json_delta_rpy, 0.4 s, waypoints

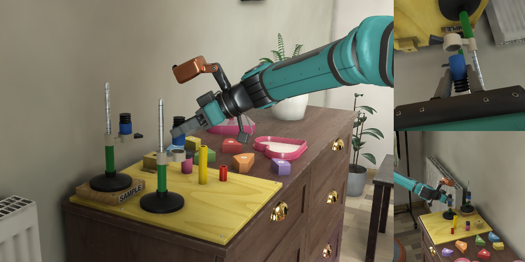R 645 -37 173, 67 54 -51, -61 79 4, 29. Camera -212 608 493, 74 -61 -29, -63 -78 1

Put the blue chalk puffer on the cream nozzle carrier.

{"arm": {"position": {"x": 3.4, "y": 0.4, "z": -6.5}, "rotation": {"roll": 0.2, "pitch": -0.2, "yaw": 0.3}, "grip": 0.21}}
